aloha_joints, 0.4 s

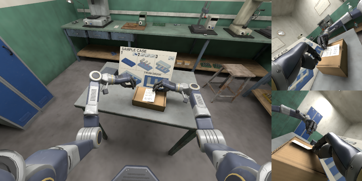R joints 27 46 -29 44 108 -84 -90, 599 -112 90, 15 75 -64, 18 62 77, 0, tips 16 41 124, 23 49 125, 6 50 125, -10 43 56, -22 42 51. L joints 3 41 2 70 67 -86 -67, 584 35 128, 16 -55 -82, -24 79 -57, 0, tips 11 -48 118, 22 -41 122, 8 -52 127, -10 -43 56, -22 -41 51. Torso joints 552. Base. Camera 114 2 593, 68 2 -73, 3 -100 0
[0.046, 0.711, 0.041, 1.214, 1.173, -1.495, -1.172, 0.00, 0.011, -0.048, 0.118, 0.022, -0.041, 0.122, 0.008, -0.052, 0.127, -0.010, -0.043, 0.056, -0.022, -0.041, 0.051, 0.465, 0.811, -0.501, 0.774, 1.883, -1.460, -1.579, 0.00, 0.016, 0.041, 0.124, 0.023, 0.049, 0.125, 0.006, 0.050, 0.125, -0.010, 0.043, 0.056, -0.022, 0.042, 0.051, 0.552, 0.000, 0.000, 0.000]

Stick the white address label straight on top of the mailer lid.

[0.047, 0.711, 0.041, 1.212, 1.174, -1.496, -1.174, 0.00, 0.011, -0.040, 0.119, 0.024, -0.048, 0.126, 0.003, -0.051, 0.127, -0.010, -0.042, 0.057, -0.021, -0.041, 0.052, 0.478, 0.835, -0.557, 0.841, 1.777, -1.421, -1.485, 0.00, 0.022, 0.083, 0.097, 0.017, 0.027, 0.113, 0.004, 0.029, 0.111, -0.011, 0.042, 0.056, -0.021, 0.042, 0.051, 0.552, 0.000, 0.000, 0.000]
